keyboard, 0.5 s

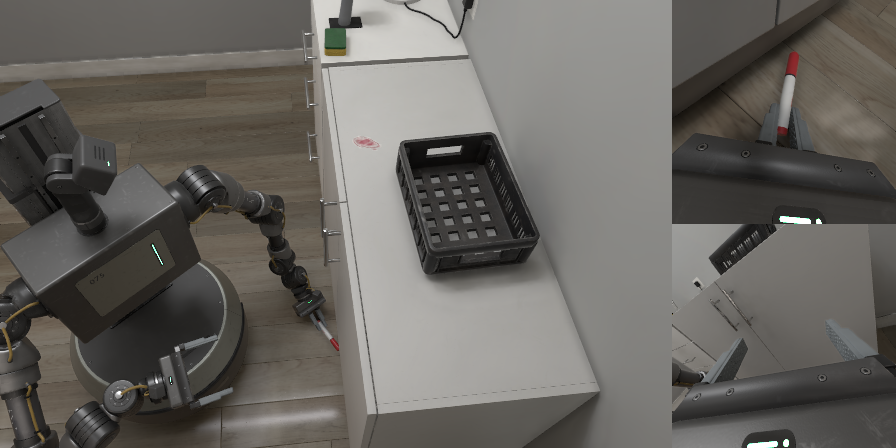R -250 1138 406, 92 7 38, 35 25 -90, 110. L -38 1778 784, 47 64 -61, -79 0 -61, 16. Camera 1793, 1 82 57, 100 -1 0

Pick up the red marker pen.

L> a19 r22 s6 e1 x6
